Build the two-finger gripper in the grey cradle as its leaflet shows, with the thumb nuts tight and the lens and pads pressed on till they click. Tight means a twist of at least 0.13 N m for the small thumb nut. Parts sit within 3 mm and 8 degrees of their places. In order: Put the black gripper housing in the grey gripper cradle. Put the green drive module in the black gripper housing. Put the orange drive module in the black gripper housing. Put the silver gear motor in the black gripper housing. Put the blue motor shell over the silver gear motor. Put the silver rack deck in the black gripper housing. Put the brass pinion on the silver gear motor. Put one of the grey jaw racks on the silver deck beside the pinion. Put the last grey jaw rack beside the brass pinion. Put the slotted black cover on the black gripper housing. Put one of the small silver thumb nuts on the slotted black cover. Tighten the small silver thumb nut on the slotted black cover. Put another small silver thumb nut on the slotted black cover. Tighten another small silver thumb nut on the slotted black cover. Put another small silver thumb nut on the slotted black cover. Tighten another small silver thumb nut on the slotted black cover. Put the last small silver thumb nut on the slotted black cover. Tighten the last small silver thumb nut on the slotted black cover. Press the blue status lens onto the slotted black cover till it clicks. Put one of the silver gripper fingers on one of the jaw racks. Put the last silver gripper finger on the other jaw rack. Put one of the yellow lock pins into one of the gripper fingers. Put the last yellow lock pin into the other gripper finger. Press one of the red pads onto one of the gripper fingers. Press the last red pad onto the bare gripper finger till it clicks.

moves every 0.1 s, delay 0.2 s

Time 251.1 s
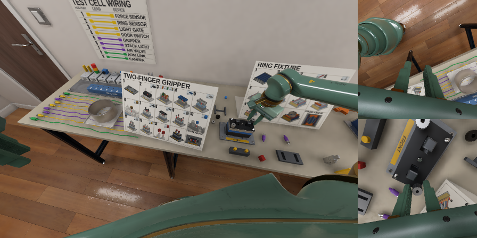C553 R587616333500600500440500580023e629543276 L413566274500600500439500579025e363535226

R500500499500453500490
R500500499500491500500
R500500499500533500500
R499500500500552500500
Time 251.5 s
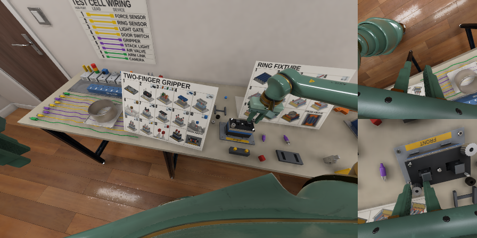C553 R588615333500600500403500523017e629543276 L413566274500600500439500579025e363535226

R499500500500555500500
R499500500500555500495
R499500500501555500500
R499500500501555500500
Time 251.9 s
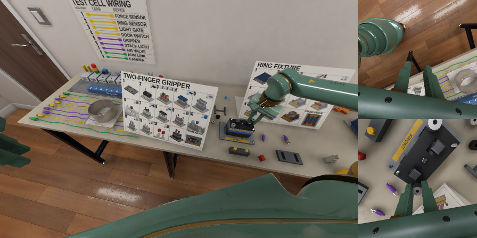C553 R587616333500600500445500583017e629543276 L413566274500600500439500579025e363535226

R499500500500547500514
R499500500500508500506
R500499500500467500500
R501499499500449500500
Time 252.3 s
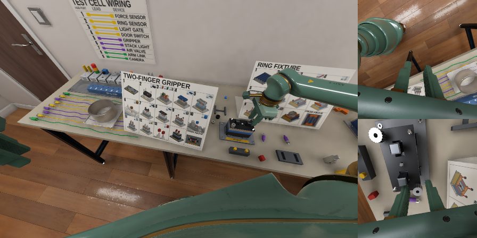C553 R587616333500600499511501599031e629544276 L413566274500600500439500579025e363535226

R501500499500445500500e501495500
R500500500500445500500
R500499500500445500500
R500500499499445500500
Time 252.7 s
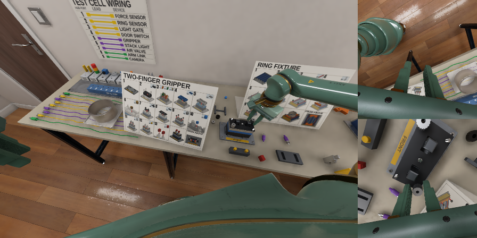C553 R587616333500600500440500580023e629543276 L413566274500600500439500579025e363535226

R500499500499453500490
R500499500500492500500
R499499500501533500500
R499499500500551500500
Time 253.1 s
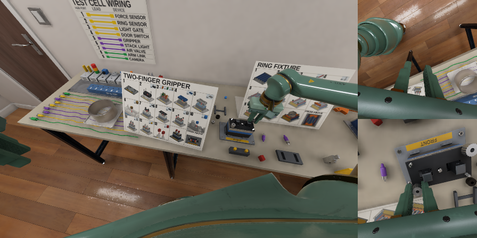C553 R587616333500600500403500523017e629543276 L413566274500600500439500579025e363535226

R500499500500555500495
R500499500501555500500
R500499500501555500500
R500499500501555500500
